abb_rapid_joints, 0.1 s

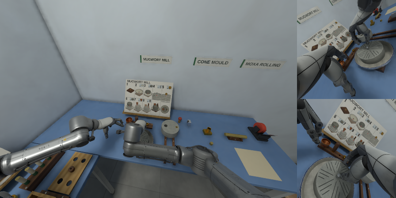R joints 49 4 -74 99 3 -103 90, 544 143 130, 12 0 -99, 99 -6 12, 31, tips 15 27 134, 26 75 136, 7 74 135, -11 44 69. L joints 3 70 -28 130 43 -38 21, 516 310 145, 17 -13 -98, -80 56 -22, 104, tips 9 10 133, 25 -110 136, 7 -113 135, -11 -44 71. Torso joints 782. Base. Camera 141 17 716, 80 13 -59, 16 -99 0
T_ROB_R: MoveAbsJ [49.0,3.8,-73.5,98.6,2.8,-103.0,89.8], vmax, fine, tool0;
T_ROB_R: g_MoveTo 31.4;
T_ROB_R: Set_thumb [14.7,27.0,134.5];
T_ROB_R: Set_index [26.1,74.7,135.9];
T_ROB_R: Set_middle [6.8,74.5,135.2];
T_ROB_R: Set_ring [-10.6,43.6,69.3];
T_ROB_L: MoveAbsJ [3.2,69.6,-27.6,130.3,43.3,-38.2,21.0], vmax, fine, tool0;
T_ROB_L: g_MoveTo 103.7;
T_ROB_L: Set_thumb [8.8,10.0,133.1];
T_ROB_L: Set_index [25.4,-110.1,135.6];
T_ROB_L: Set_middle [6.9,-112.7,135.2];
T_ROB_L: Set_ring [-10.7,-43.6,71.2];
Set_torso [781.9];
Set_base [0.0,0.0,0.0];

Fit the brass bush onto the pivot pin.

T_ROB_R: MoveAbsJ [50.5,1.6,-70.2,91.9,3.7,-104.3,92.7], vmax, fine, tool0;
T_ROB_R: g_MoveTo 35.1;
T_ROB_R: Set_thumb [14.6,24.9,134.5];
T_ROB_R: Set_index [26.1,76.5,136.0];
T_ROB_R: Set_middle [6.8,75.4,135.2];
T_ROB_R: Set_ring [-10.6,43.8,71.2];
T_ROB_L: MoveAbsJ [3.2,69.5,-27.7,130.2,43.2,-38.1,20.9], vmax, fine, tool0;
T_ROB_L: g_MoveTo 103.3;
T_ROB_L: Set_thumb [9.1,10.0,133.1];
T_ROB_L: Set_index [25.7,-113.3,134.2];
T_ROB_L: Set_middle [6.2,-112.0,135.1];
T_ROB_L: Set_ring [-10.7,-43.7,71.1];
Set_torso [783.1];
